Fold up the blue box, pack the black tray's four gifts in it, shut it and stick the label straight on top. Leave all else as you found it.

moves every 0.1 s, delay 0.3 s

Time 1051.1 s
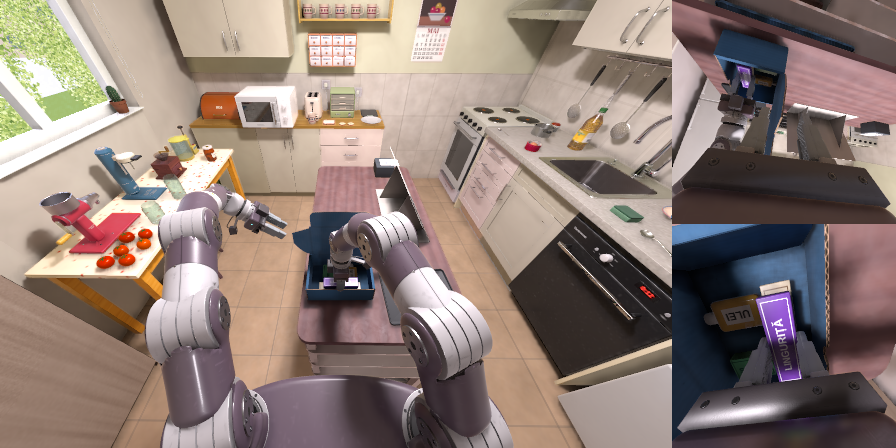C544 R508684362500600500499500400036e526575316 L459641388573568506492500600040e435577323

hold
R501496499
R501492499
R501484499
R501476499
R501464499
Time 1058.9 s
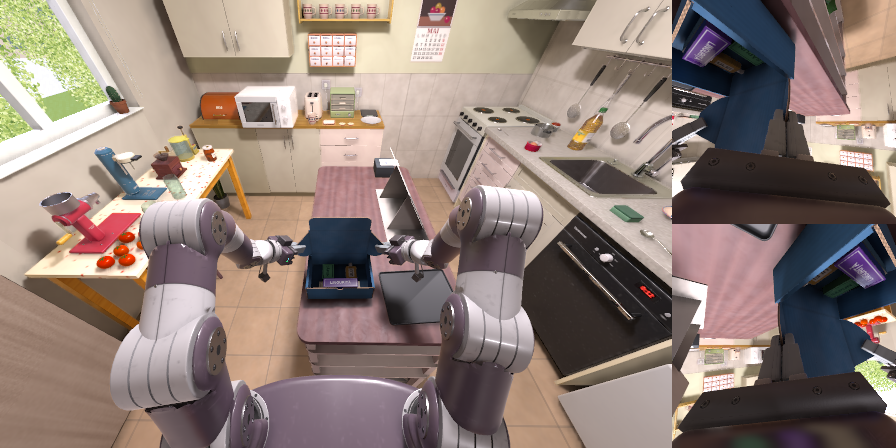C544 R542653379452560564424508436006e563557311 L474653379548560563425491566006e448559306

R495502493502518502500 L509501494503483497500
R495502494502518503500 L509501494503483497500
R495502494503517503500 L509501494503484496500
R495501494503517503500 L509501495502484496500
R495501495502518503500 L510501496502484496500
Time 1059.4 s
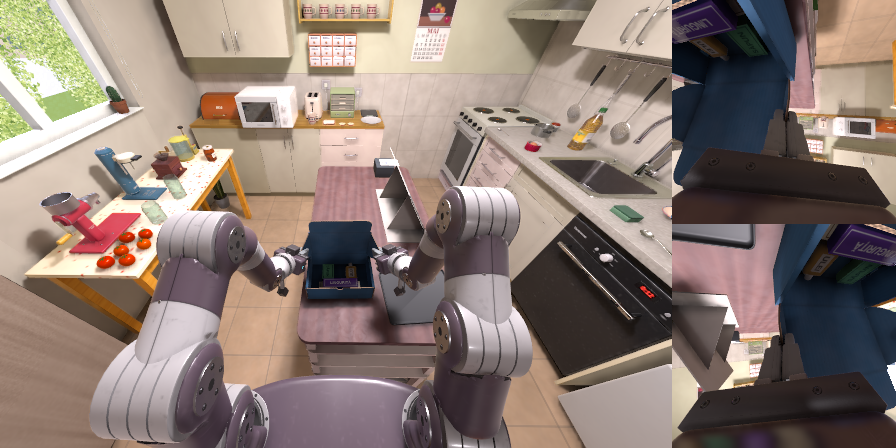C544 R538654376474554580407507465006e554556310 L477654375527554580407493536006e457559301

R495501495503517504500 L510501495503484496500
R495502495505515504500 L509502494506486496500
R497504494508512503500 L507504494508490496500
R499507493512506502500 L505507493512495498500
R500509491515502500500 L504509491516499499500
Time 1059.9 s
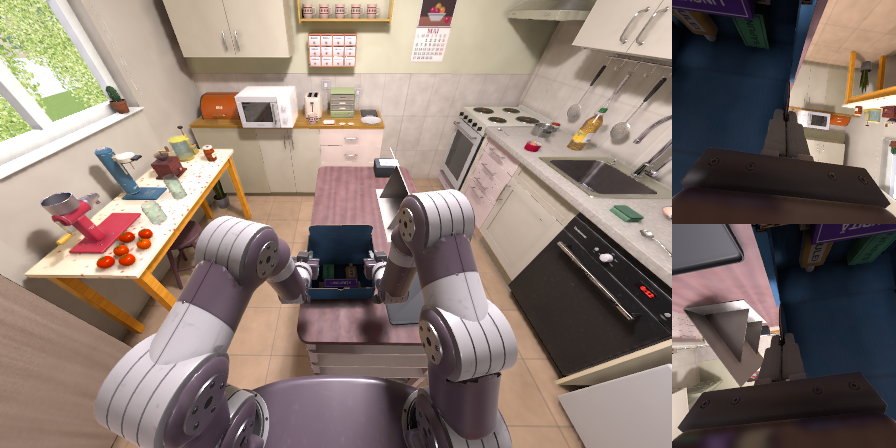C544 R535655374497547588400501496006e540559311 L480655373503548588400498505006e469562299

R500511490517500499500 L502511490517501500500
R500511490516500500500 L502512489516501500500
R500509491514500500500 L501511489514500499500
R499507493510500500500 L501509490510500499500
R499504496505500500500 L501505493505500500500
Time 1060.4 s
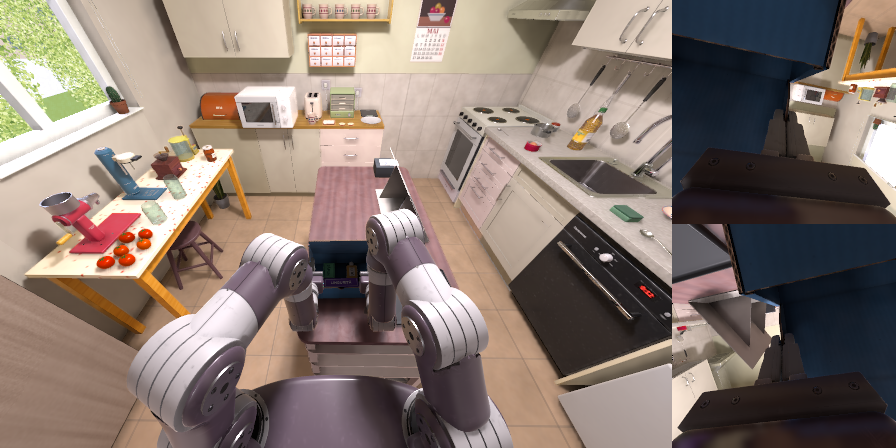C544 R534660370503522598400499503006e530576321 L481660369499522598400501499006e478577304

hold
hold
hold
R500499498499500499518e502497496 Le501500501
hold
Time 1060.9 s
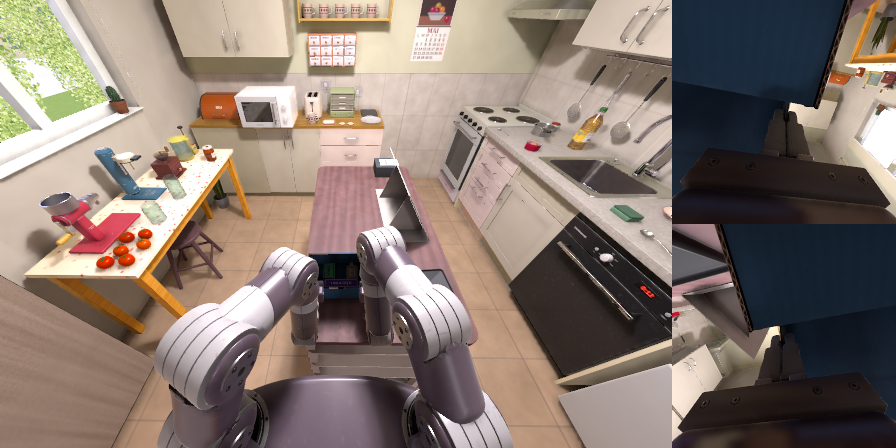C544 R534663367503508600400498503006e526592325 L481662367499508600400501498006e481589307

R500499498499500500500
hold
R500500498499500500500
R501503489493500499500
R502507479487500499500
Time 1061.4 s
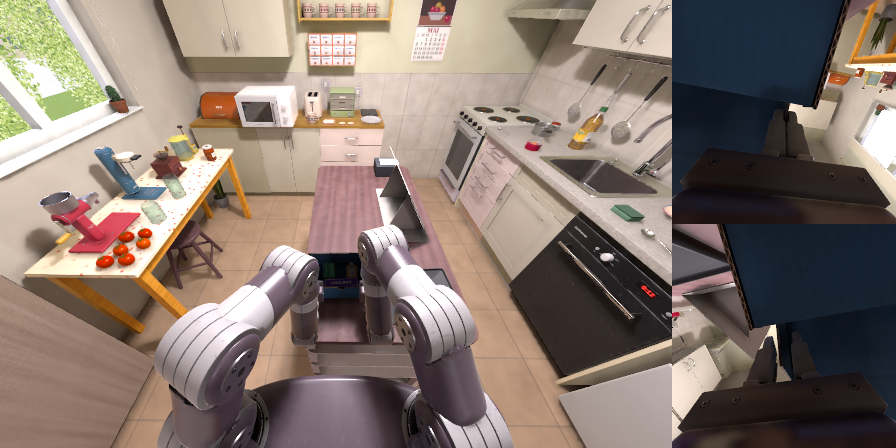C544 R534662367503509600400498503024e527590324 L481662367498509600400501498006e482588307

R503509474484500499500
R506507476484500499500
R521499486485501502500 L502499498
R534489498486501505511
R529481508491495501500
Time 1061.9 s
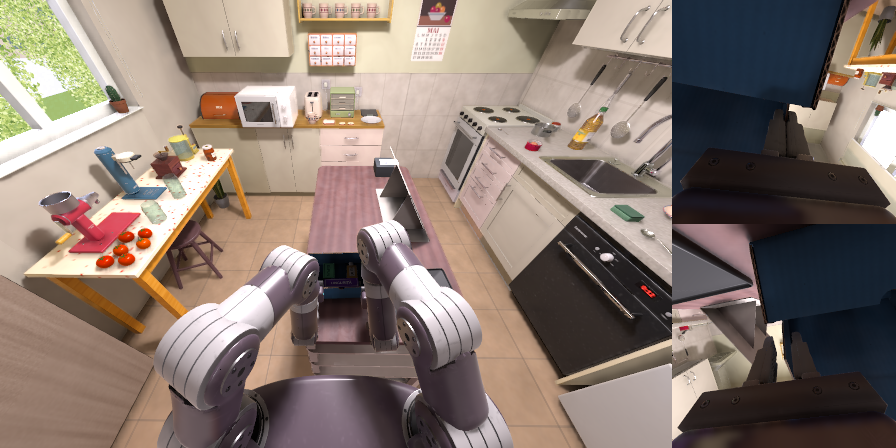C544 R535665359503528596400500503024e526585321 L481662367498509600400501498006e482588307

R515477513496487495513
R506475515499484491500
R503474516500483490510
R503474516500483491500
R503474515499483491510
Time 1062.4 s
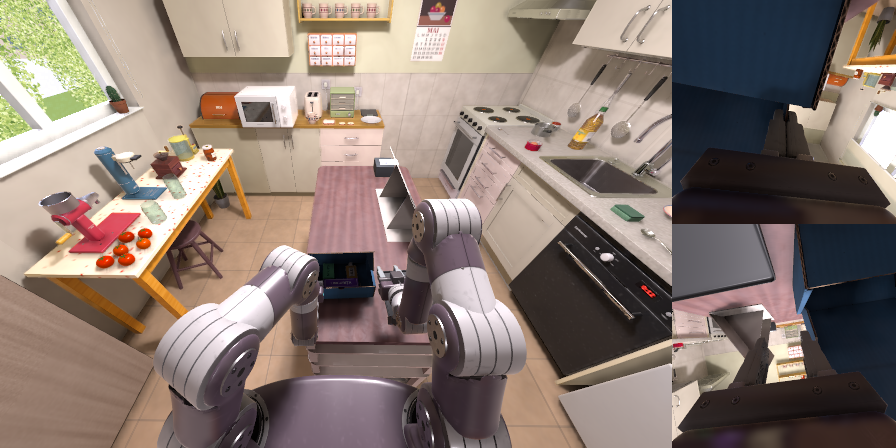C544 R546658361494543590400502492046e548565316 L481662366498510600400501498006e481588307

R501475515499483491500
R499475514499483491500
R496474513500483491500
R493474512500483491500
R490475511499483491500
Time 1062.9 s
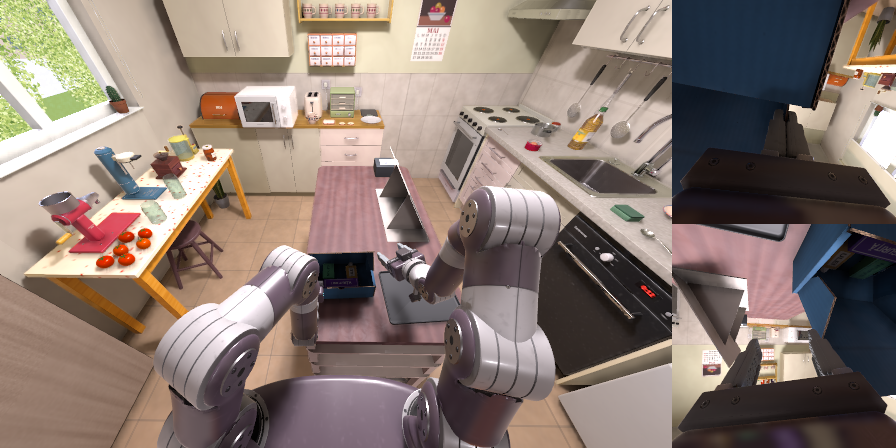C544 R548644370474547584410520461066e558551303 L481662366498510600400501498006e481588308

R487476509499483491500
R484479506500483491500
R480483503500482491500
R476487499499482491500
R473491496499483491500
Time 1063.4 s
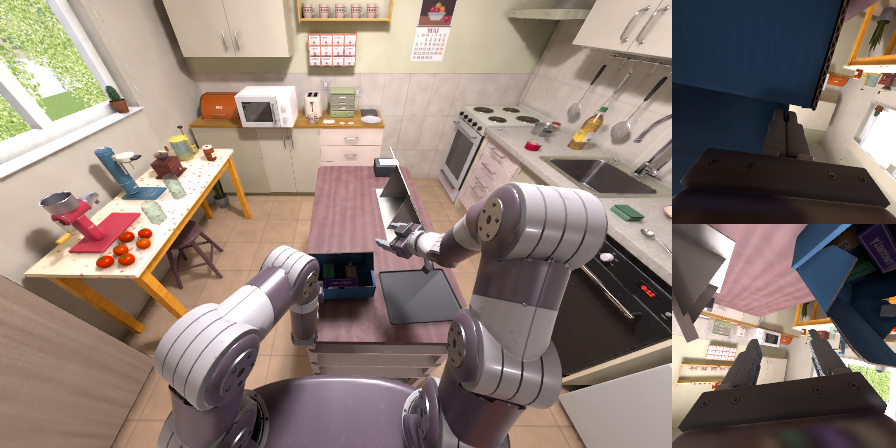C544 R544631377458554573431533436066e558544294 L481662366498510600400501498006e482588307

R471495493499483491500
R469497490500482491500
R469498490500483491500
R469498490499483491500
R469498490499483491500
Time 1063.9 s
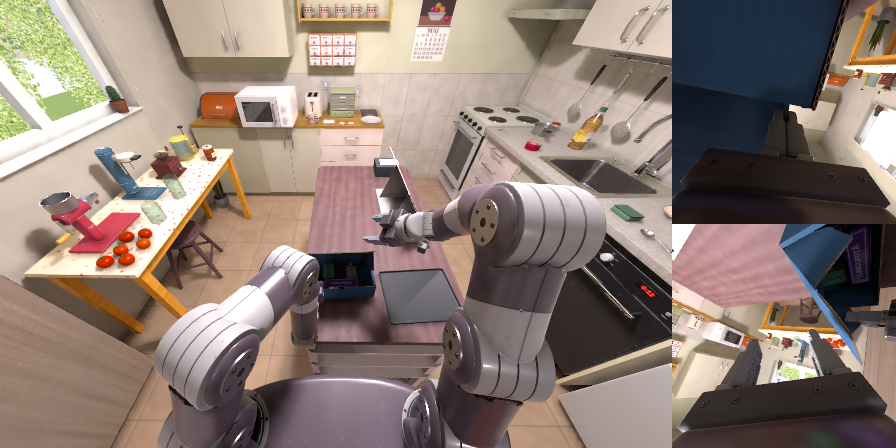C544 R530626376448564557461542418066e554542292 L481662366498510600400501498006e482588307

R470498490499483491500
R471499489499483491500
R472503486497485492504
R476512480493491495500
R481523475489497498500
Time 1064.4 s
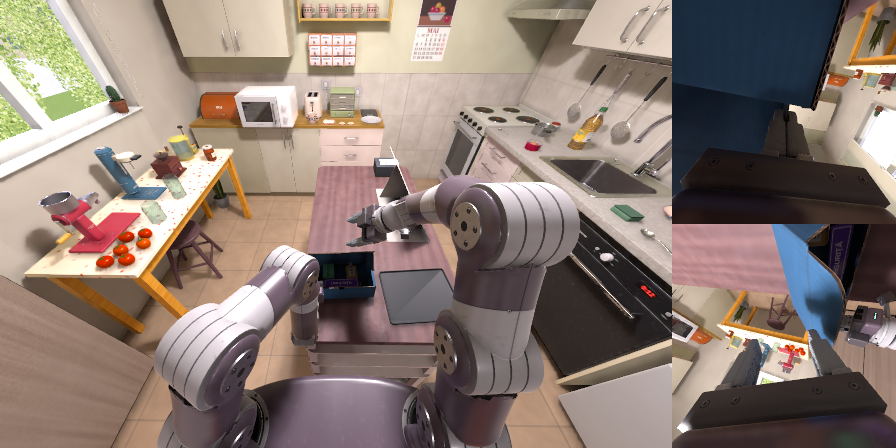C544 R513626372445574539496544410066e548542292 L481662366498510600400501498006e482588307

R486532478488499499500
R488538485489500500497
R490535494489501500500
R491527500490501500497
R493520502492501500500
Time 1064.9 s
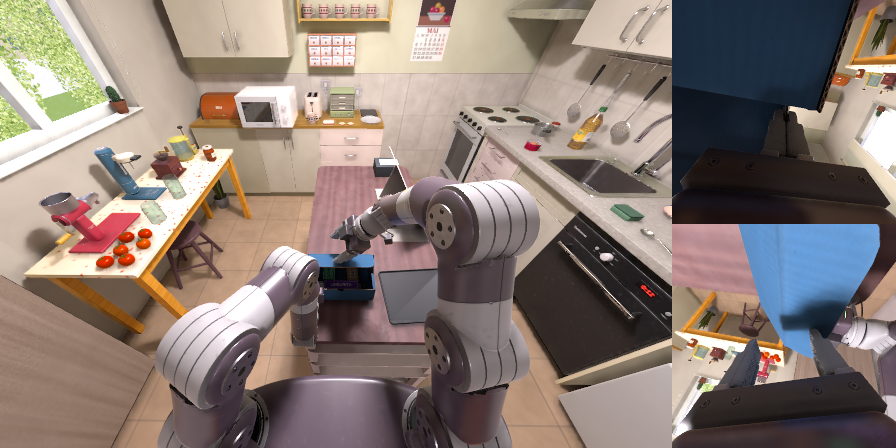C544 R503636362447583520510530405068e542544296 L481662366499509600400501499006e481589308

R495516502494501500500 L500497499501500500518
R496509500
R497503500499501501500 L500499499500500500500
L499500499
L499501497499500500500
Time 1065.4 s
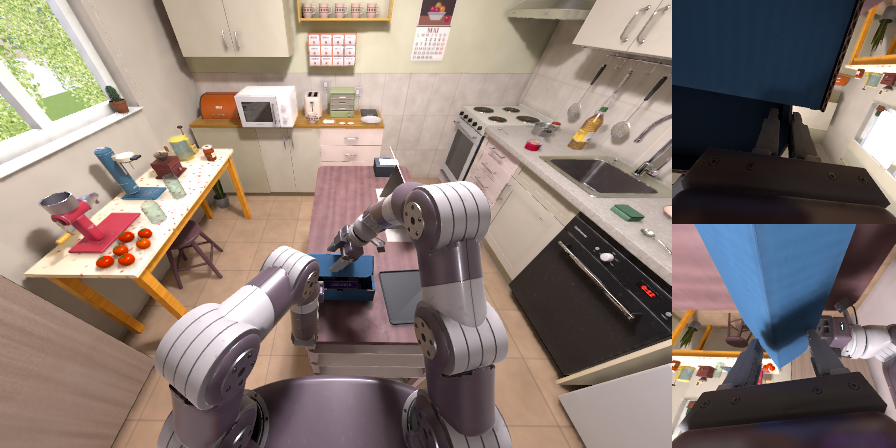C544 R500648363449585507510514402063e540552306 L481662366499509600400502499024e482589307

L501505485493500499500
L503509471487500499500
L503512464484500499500
L501512465484500499490
L489507477488502501500
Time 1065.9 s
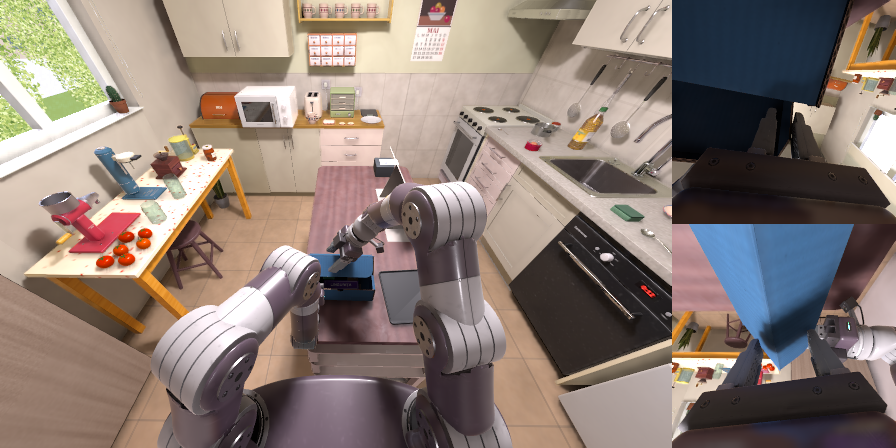C544 R500648363448585506509513401063e539553308 L482664362499516599400502499024e482587306

L479503490493504503500
R500501501501500500500 L482501497497504502500
hold
L500499499500500500500
L501499499
